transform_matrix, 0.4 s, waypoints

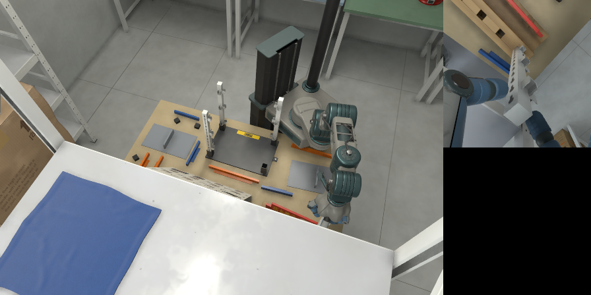R 490 -386 346, 0 0 -100, 91 41 0, 34, tips 0 -26 157, 124 0 138, 0 27 157, -124 0 138. Base. Camera 626 -888 1481, -44 30 -85, 62 78 -4
matrix: -0.411 0.911 0.002 0.490 0.911 0.411 -0.001 -0.386 -0.002 0.001 -1.000 0.346; gripper: 0.034; thumb: 0.000 -0.026 0.157; index: 0.124 0.000 0.138; middle: 0.000 0.027 0.157; ring: -0.124 0.000 0.138
base: 0.000 0.000 0.000

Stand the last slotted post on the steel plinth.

matrix: -0.411 0.912 0.002 0.491 0.912 0.411 -0.001 -0.386 -0.002 0.001 -1.000 0.346; gripper: 0.025; thumb: 0.000 -0.022 0.157; index: 0.124 0.000 0.139; middle: 0.000 0.022 0.157; ring: -0.124 0.000 0.139
